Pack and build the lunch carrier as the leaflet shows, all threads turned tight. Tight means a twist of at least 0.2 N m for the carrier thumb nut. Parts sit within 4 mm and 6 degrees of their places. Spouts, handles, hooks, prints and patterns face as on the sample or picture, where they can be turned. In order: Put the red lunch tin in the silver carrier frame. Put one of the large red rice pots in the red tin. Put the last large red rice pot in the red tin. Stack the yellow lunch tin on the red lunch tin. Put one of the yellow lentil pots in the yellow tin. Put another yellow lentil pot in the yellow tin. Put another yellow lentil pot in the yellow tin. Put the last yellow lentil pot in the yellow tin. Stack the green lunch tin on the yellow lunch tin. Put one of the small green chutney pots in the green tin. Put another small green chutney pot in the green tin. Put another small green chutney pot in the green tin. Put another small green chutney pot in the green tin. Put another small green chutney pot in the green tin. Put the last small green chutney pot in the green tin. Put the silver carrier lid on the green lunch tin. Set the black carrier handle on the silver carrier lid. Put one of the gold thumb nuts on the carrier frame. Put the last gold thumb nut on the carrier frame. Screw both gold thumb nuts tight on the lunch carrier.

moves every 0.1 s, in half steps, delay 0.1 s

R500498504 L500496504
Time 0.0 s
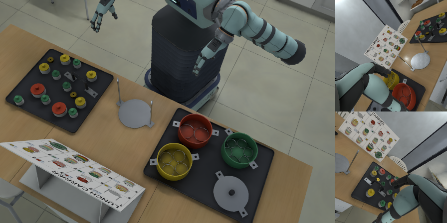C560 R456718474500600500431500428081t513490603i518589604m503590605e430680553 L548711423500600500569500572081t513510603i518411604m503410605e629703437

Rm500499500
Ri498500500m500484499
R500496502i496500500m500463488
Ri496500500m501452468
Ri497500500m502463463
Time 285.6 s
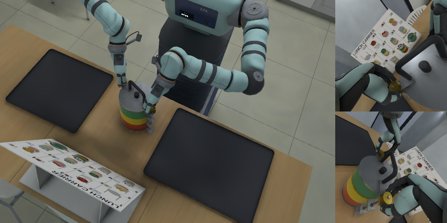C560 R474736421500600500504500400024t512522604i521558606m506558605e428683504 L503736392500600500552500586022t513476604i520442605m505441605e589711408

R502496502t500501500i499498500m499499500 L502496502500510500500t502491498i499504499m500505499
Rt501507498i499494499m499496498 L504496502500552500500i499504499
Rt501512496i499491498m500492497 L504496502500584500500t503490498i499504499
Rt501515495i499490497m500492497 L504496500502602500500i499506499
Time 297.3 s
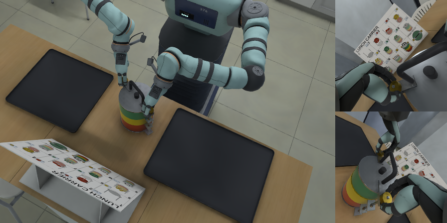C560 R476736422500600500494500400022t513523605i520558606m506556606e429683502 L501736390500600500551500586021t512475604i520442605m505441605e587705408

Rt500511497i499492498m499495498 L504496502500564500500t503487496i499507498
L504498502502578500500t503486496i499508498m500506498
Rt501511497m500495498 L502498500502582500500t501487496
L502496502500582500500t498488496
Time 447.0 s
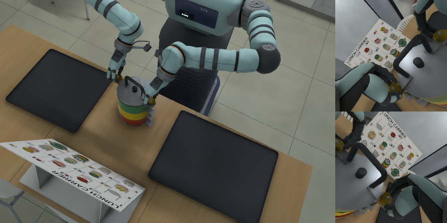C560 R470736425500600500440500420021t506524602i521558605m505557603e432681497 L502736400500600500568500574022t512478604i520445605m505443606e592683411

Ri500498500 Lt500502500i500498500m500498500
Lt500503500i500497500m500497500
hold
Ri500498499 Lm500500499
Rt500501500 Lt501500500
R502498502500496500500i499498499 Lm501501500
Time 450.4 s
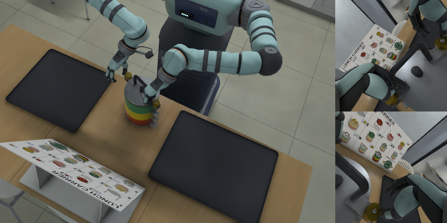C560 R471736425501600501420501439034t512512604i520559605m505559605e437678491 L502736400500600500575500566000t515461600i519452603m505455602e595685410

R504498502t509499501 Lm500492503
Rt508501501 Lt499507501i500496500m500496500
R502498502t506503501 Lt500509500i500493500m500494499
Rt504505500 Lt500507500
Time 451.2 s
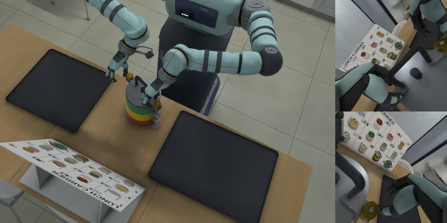C560 R471737425500600500420501440029t518517605i520559605m505559605e437678491 L502736400500600500575500566026t513480604i520441605m505441605e595685410

Rt495502500
hold
Rt497500500
R502496502t498498500i500502500m500502500 L502496502t500502500i500498500m500498500
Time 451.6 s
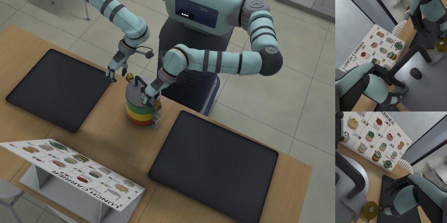C560 R471736425500600500420500440026t514520605i520559605m505559605e437678491 L502736400500600500575500566027t513480604i520441605m505441605e595685410

R502488502t499496500i500504500m500504500 L502488502
R500476502 L502478502
R497456506 L504464498
R497436510 L509452495t500503500i500498500m500498500
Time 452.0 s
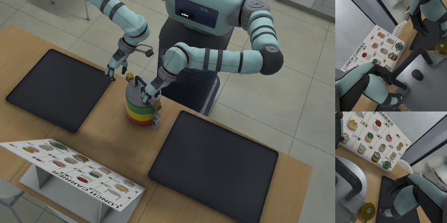C560 R470733425500600500420500440033t513517605i520562605m505562605e437677492 L502733400500600500575500566030t513482604i520439605m505439605e595684410

R490424519t500493500i500506500m500506500 L518440484t500508500i500492500m500492500
R483422530t500488500i500512500m500512500 L529434473t500513500i500487500m500487500
R477438544t500483500i500516500m500516500 L542436464t500517500i500483500m500483500
R474460552t500482500i500518500m500518500 L557446458t500518500i500482500m500482500
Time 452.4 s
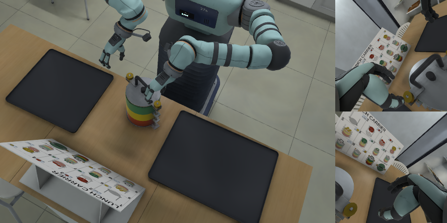C560 R467718430500600500420500440049t512509605i520570606m505570605e436670499 L507720395500600500575500566048t513490605i520430605m505430605e599679411

R479478544t500483498i500516499m500517500 L561464460t500518499i500484499m500483500
R487490529 L556480466
R495496513 L543490474
L528494485
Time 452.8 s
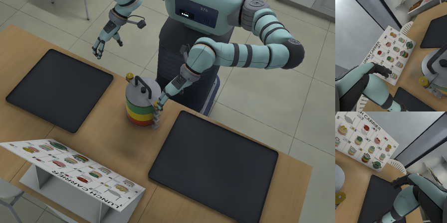C560 R463714438500600500420500440081t512491604i520589604m505589605e433668509 L519714387500600500575500566081t513509603i520411604m505411605e610678412

R500496502 L513496495
L504496500
hold
hold
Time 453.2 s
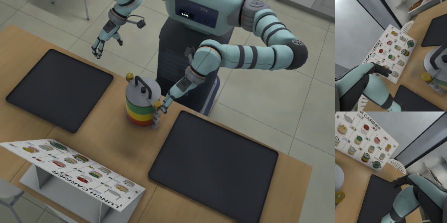C560 R463714438500600500420500440081t512489603i520589604m505590605e433668510 L522713385500600500575500566081t513511603i520411604m505410605e613678412

hold
hold
hold
L500498502
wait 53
R508500499500492500500t500511502i500495501m500494500 L495502510t500490501i500508501m500506500
R515506494500482500500t500516502i500489501m500489500 L484510516500504500500t500484501i500513501m500512500
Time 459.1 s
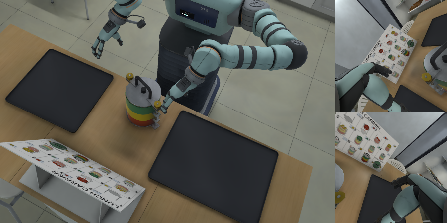C560 R463714438500600500420500440081t512489603i520589604m505590605e433668510 L521714385500600500575500566081t513511603i520411604m505410605e612678412

R521510490500474500500t500516501i500488501m500488500 L469524529500508500500t500484501i500513500m500512500e476506495
R525512489498468500500t500512500i500489500m500488500 L458534540500508500500t500487500i500511500m500512500
R528512487498466500500t500510500i500489500m500488500 L453538543500510500500t500487500i500511500m500512500
R528512487500466500500t500508500i500490500m500488500 L458536540500510500500t500492500i500512500m500512500
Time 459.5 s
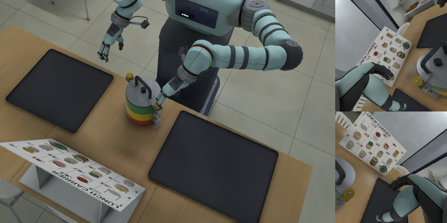C560 R467716436500600500432500426058t512506605i520576606m505577605e432671509 L515719390500600500578500562057t513494604i520426605m505423605e608679412

R530512487500466500500t500507500i500489500m500488500 L473538527t500494500i500510500m500512500
R530514487500466500500i500496500m500495500 L488536515t500496500i500505500m500505500
R530514485500466500500t500504500i500495500m500495500 L497530508i500502500m500504500
R530512485498466500500t501500500i500498500m500499500 L502524504i500502500
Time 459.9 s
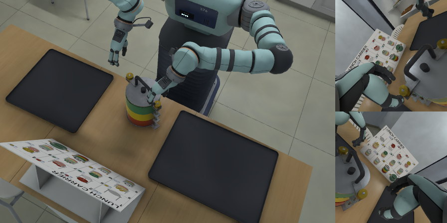C560 R473720432500600500454500411037t512514605i520564606m505564605e431674507 L508728396500600500581500559036t513486604i520438605m505436605e602683410

R528512487498466498500t501508499i499494499m500495499 L502512502t501488498i499507499m500507499
R528512487500466498500t500501500i500499500m500499500 Lt500498500i500502500m500501500
R521512490500472500500t500501500 Lt500501500i500499500
R515512494500478500500
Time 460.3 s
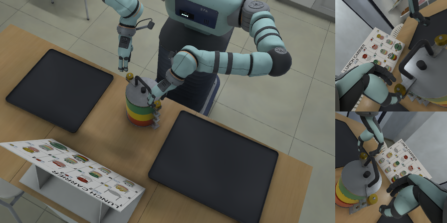C560 R479723429500600500479500402029t513519604i520560605m505561605e431677504 L508731397500600500581500559024t513478604i519442605m505441605e602684410

R510520497500488500500
R508528499 Li500499500
R506528501
R504522500
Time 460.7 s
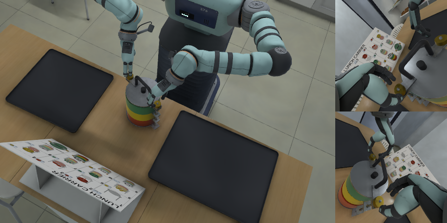C560 R481729428500600500489500401032t513517605i520562606m505561605e430680503 L508731397500600500581500559031t513483604i520439605m505438605e602684410

R502512502
hold
hold
hold
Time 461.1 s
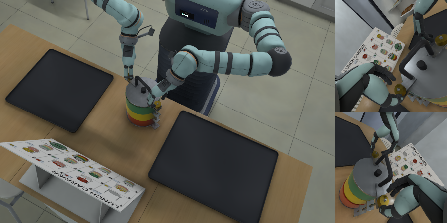C560 R482732427500600500489500401032t513517605i520562606m505561605e430681502 L508731397500600500581500559032t513483604i520439605m505438605e602684410

R500504500 L502506500
R500512500i500499500 L502516500t500498500i500502500m500502500
R500516500t500506499i500496499m500497499 L502518502t500493499i500503499m500503499
R502516502t500502500i500498500m500498500 L502514502t500498500i500501500m500502500
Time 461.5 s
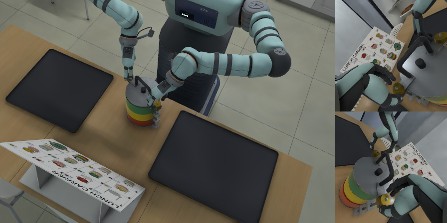C560 R481734427500600500488500401031t513517605i520561606m505561605e430682502 L508734396500600500581500559030t513482604i520439605m505439605e602686409

R502508502t500507499i500496499m500497499 L502508502t500492499i500504499m500503499
R502500502t500499500i500501500m500500501 Lt500502501i500499501m500500501
hold
Ri500501500 Lt500504501
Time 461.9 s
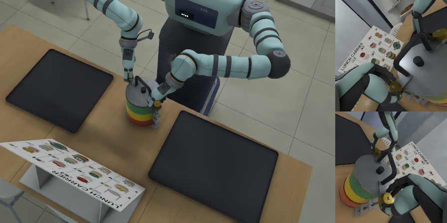C560 R481736427500600500489500401025t513521604i520559605m505559605e429683501 L508736396500600500581500559025t513478604i520441605m505441605e602687409

Lt500502500
hold
Rm500500499
Rt500502500i500498500m500496499 Lt500496500i500504500m500504500
R502498502t500504500i500496500m500494499 Lt500495500i500507500m500506500
Rm500498500 L500496502t500495500
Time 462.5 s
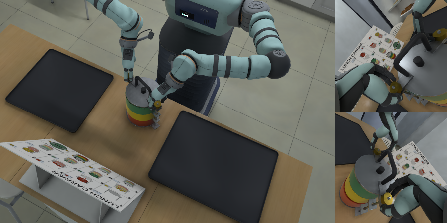C560 R481736427500600500489500401026t513520604i520559605m505559605e429683501 L508736396500600500581500559025t513480605i520442606m505442606e602687409

Rt500504500i500501500m500501500 Li500503499m500502499
Rt500499500i499500500m500499500 L502496502t501487497i499506498m500506497
Rt501511497i499494499m500492498 Lt503475491i498512496m500511495
Rt502523492i498487497m500486495 Lt504467485i498516494m499515493
Rt503531487i498483495m499483493 Lm499515493
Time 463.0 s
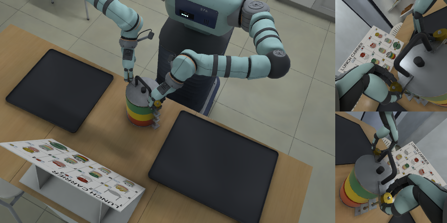C560 R481736427500600500489500401022t513523604i520558605m505558605e429683501 L508736396500600500581500559020t513477605i520445605m505445605e602687409

Li497517494m499517493
Rt503530486i498484494m499484493 Lt503470487
R502498502500502500500 Lt503472488i497516495m500515494
R502498502500518500500 Lt503475490i498515495m500514494
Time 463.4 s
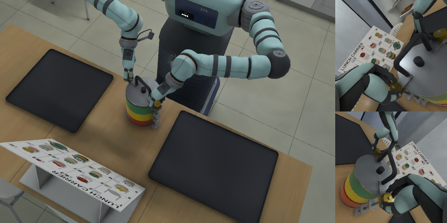C560 R482736427500600500488500401018t513525604i520556605m504556605e429683501 L508736396500600500581500559018t513476604i520445605m505445605e602687409

R502498502500536500500 Lt502478492i499512496m500512495
R504496500500546500500 Lt502482494i498511497m500510496
R504496500500550500500 Lt501484495i498509497m500508497
R502498500500552500500 Lt501486496i498508498
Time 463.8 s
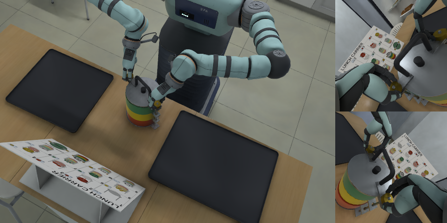C560 R482736427500600500466500406018t510525604i520555605m504556605e432682497 L508736396500600500581500559019t513476604i521445606m505445606e602687409

R502496500500550500500 Lt501487496m500507497
R502496500500548500500t511529486i498486495m500483492 Lt501485495m500508497
R502496502500544502500t514529487m500482492 Lt501483495i499510497m499509497
R500496502500534502500 Lt502480493i498512496m499511496
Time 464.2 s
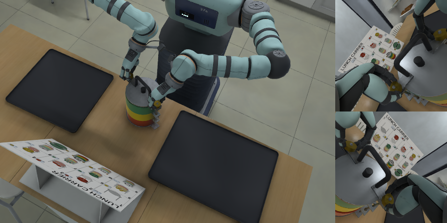C560 R482736427501600500434500425016t503526603i521553604m505557605e438678489 L508736396500600500581500559019t513477604i520445606m506444606e601687409

R500496502500524500500t514522492i497492497m500486494 Lt502477492i498513496m499512495
R500496502500514500500t506508498i499498499m499495498
Rt501500500i500502500m499500500
Rt502499500i500503500m499501500 Lt502478492
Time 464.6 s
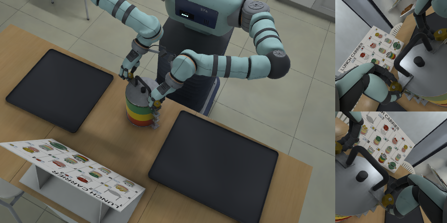C560 R482736426500600500421500438016t501526602i521551604m506558605e442677485 L508736396500600500581500559019t513476604i521445606m505445606e601687409

Rt502498500i500503500m499502500
Rt502498500i499502500m499502500 Lt502480493i498512496m500511496
Rt502497500i500503500m499503500
Rm500501500
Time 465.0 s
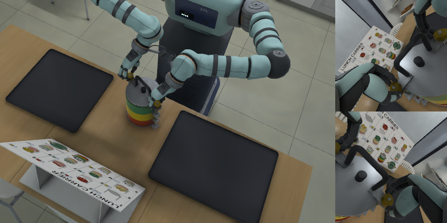C560 R482736427500600500421500439021t502523602i522555604m505560605e442677485 L508736396500600500581500559019t513476604i521445606m505445605e602687409

Rm500499500 Lt501481493i498510496m500510496
R500496504t504498501i499500501 Lt501481494i498510497
Rt506498502i499501501 Lt501486496i498507498m500507498
R499498506t507498502m501499500 Lt500495499i499503500m500502499
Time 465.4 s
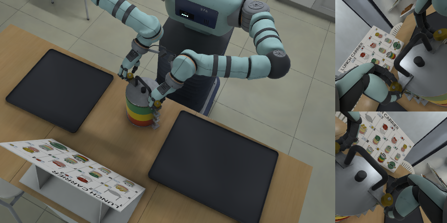C560 R482736427500600500421500439025t505521603i521557605m505560606e442677485 L508736396500600500581500559019t513477604i521446605m506445606e602687409

R499498506t506499501i499501500 Lt500501500i500499500m500499500
Ri499501500 Lt500501500m500499500
Lt500501500i500498500m500498500
Lt500502500i500498500m500498500
Lt500503500i500497500m500497500
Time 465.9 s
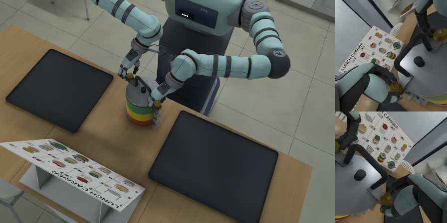C560 R482736427500600500421500439027t512519604i520559605m506559605e442677486 L508736396500600500581500559024t513479605i521443606m506443606e602687409

hold
Lt500501500
Li499499500
Lm500501500
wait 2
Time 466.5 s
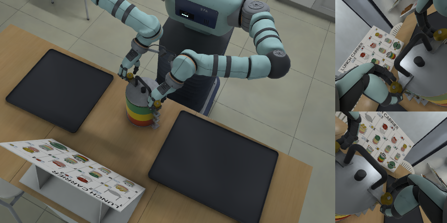C560 R482736427500600500421500439027t512519604i520559605m506559606e442677486 L508736396500600500581500559028t513481605i520440606m506440606e602687409

hold
hold
hold
Li500501500
hold
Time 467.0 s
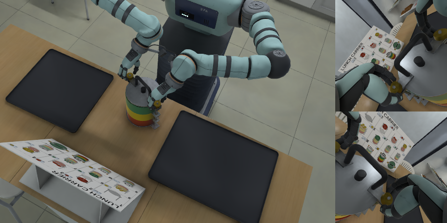C560 R482736427500600500421500439027t512519604i520559605m506559606e442677486 L508736396500600500581500559028t513481605i520440606m506441606e602687409

hold
hold
hold
hold
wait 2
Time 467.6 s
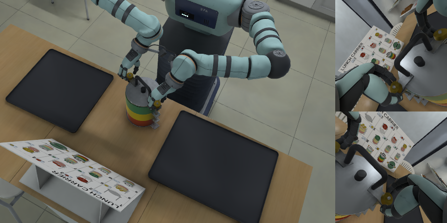C560 R482736427500600500421500439027t512519604i520559605m506559606e442677486 L508736396500600500581500559027t513481605i520441606m506441606e602687409

hold
hold
hold
hold
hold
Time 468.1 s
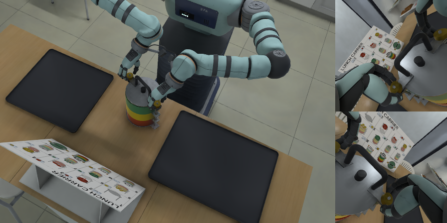C560 R482736427500600500421500439027t512519604i520559605m506559606e442677486 L508736396500600500581500559027t513481605i520441606m506441606e602687409

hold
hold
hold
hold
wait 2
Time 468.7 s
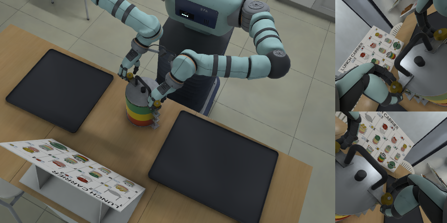C560 R482736427500600500421500439027t512519604i520559605m506559606e442677486 L508736396500600500581500559027t513481605i520441606m506441606e602687409

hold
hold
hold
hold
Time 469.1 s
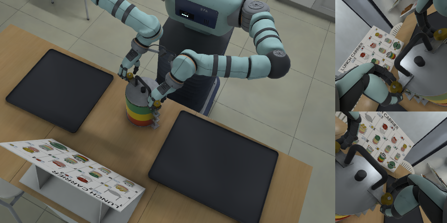C560 R482736427500600500421500439027t512519604i520559605m506559606e442677486 L508736396500600500581500559027t513481605i520441606m506441606e602687409

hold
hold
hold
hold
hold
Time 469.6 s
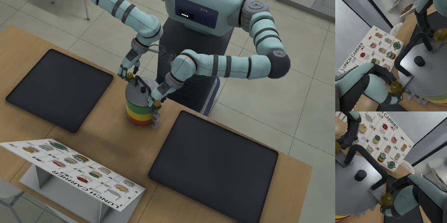C560 R482736427500600500421500439027t512519604i520559605m506559606e442677486 L508736396500600500581500559027t513481605i520441606m506441606e602687409

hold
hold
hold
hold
